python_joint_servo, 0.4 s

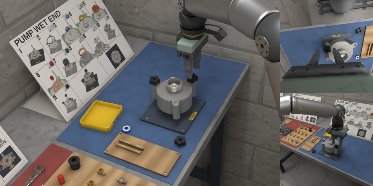R joints 28 22 -10 86 4 73 143, 471 -303 999, -1 0 -100, 3 100 0, 44. Torso joints 405. Camera 71 607 1714, 43 -65 -62, -87 -49 -8
arm.servo_j([0.481, 0.379, -0.176, 1.505, 0.067, 1.270, 2.503])
arm.gripper.move(0.044)
torso.move(0.405)

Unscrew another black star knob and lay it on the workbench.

arm.servo_j([0.480, 0.385, -0.174, 1.536, 0.069, 1.227, 2.487])
